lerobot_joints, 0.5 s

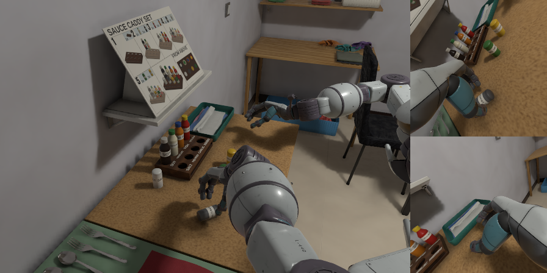R joints 143 89 -111 134 -157 59 -32, 715 -408 95, 74 42 -53, 49 -87 1, 58, tips 21 19 153, 30 97 155, 6 97 154. L joints 152 49 -113 123 66 -55 36, 718 108 58, 20 22 -96, -74 68 0, 58, tips 22 -19 153, 30 -97 154, 6 -98 154. Torso joints 258. Base. Camera 487 792 768, 30 -79 -53, -94 -35 0
{"right_j1.pos": 143.5, "right_j2.pos": 89.2, "right_j3.pos": -111.1, "right_j4.pos": 133.9, "right_j5.pos": -156.6, "right_j6.pos": 58.5, "right_j7.pos": -32.4, "right_grip.pos": 48, "right_thumb_x.pos": 21.4, "right_thumb_y.pos": 18.9, "right_thumb_z.pos": 153.1, "right_index_x.pos": 30.1, "right_index_y.pos": 96.7, "right_index_z.pos": 154.5, "right_middle_x.pos": 5.8, "right_middle_y.pos": 97.1, "right_middle_z.pos": 154.3, "left_j1.pos": 152.5, "left_j2.pos": 48.6, "left_j3.pos": -112.8, "left_j4.pos": 122.8, "left_j5.pos": 66.1, "left_j6.pos": -55.0, "left_j7.pos": 36.2, "left_grip.pos": 49, "left_thumb_x.pos": 21.6, "left_thumb_y.pos": -19.0, "left_thumb_z.pos": 153.1, "left_index_x.pos": 29.6, "left_index_y.pos": -96.9, "left_index_z.pos": 154.4, "left_middle_x.pos": 5.6, "left_middle_y.pos": -97.6, "left_middle_z.pos": 154.1, "t1.pos": 257.5, "forward.pos": 0.0, "left.pos": 0.0, "turn_left.pos": 0.0}

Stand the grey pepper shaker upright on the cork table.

{"right_j1.pos": 143.5, "right_j2.pos": 89.2, "right_j3.pos": -111.1, "right_j4.pos": 133.9, "right_j5.pos": -156.6, "right_j6.pos": 58.5, "right_j7.pos": -32.4, "right_grip.pos": 49, "right_thumb_x.pos": 21.4, "right_thumb_y.pos": 18.2, "right_thumb_z.pos": 153.4, "right_index_x.pos": 29.9, "right_index_y.pos": 97.2, "right_index_z.pos": 154.3, "right_middle_x.pos": 5.8, "right_middle_y.pos": 97.1, "right_middle_z.pos": 154.2, "left_j1.pos": 149.1, "left_j2.pos": 49.1, "left_j3.pos": -110.5, "left_j4.pos": 122.2, "left_j5.pos": 65.6, "left_j6.pos": -55.4, "left_j7.pos": 35.4, "left_grip.pos": 49, "left_thumb_x.pos": 21.8, "left_thumb_y.pos": -19.2, "left_thumb_z.pos": 153.1, "left_index_x.pos": 29.5, "left_index_y.pos": -97.1, "left_index_z.pos": 154.5, "left_middle_x.pos": 5.9, "left_middle_y.pos": -98.0, "left_middle_z.pos": 154.6, "t1.pos": 257.6, "forward.pos": 0.0, "left.pos": -0.1, "turn_left.pos": 0.0}
